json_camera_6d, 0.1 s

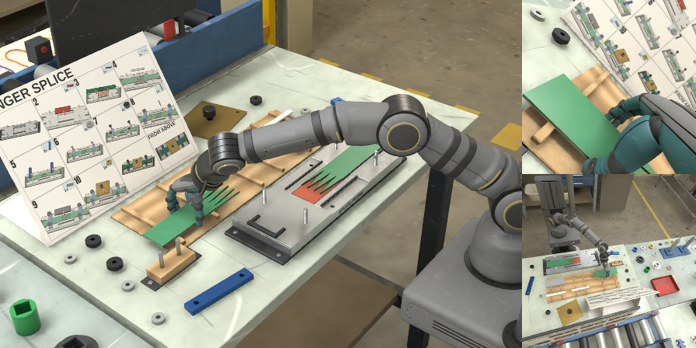R -148 83 1502, 2 81 58, -77 -36 53, 53, tips 13 8 104, 20 73 106, 6 73 105. Base. Camera 953, -2 -81 -58
{"arm": {"position": [-0.148, 0.083, 1.502], "rotation": [-0.639, 0.456, -0.619, -0.769, -0.359, 0.529], "gripper": 0.053, "thumb": [0.013, 0.008, 0.104], "index": [0.020, 0.073, 0.106], "middle": [0.006, 0.073, 0.105]}, "base": [0.000, 0.000, 0.000]}

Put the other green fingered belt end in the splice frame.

{"arm": {"position": [-0.148, 0.074, 1.495], "rotation": [-0.639, 0.457, -0.619, -0.769, -0.359, 0.529], "gripper": 0.038, "thumb": [0.014, 0.016, 0.104], "index": [0.020, 0.069, 0.106], "middle": [0.006, 0.068, 0.105]}, "base": [0.000, 0.000, 0.000]}
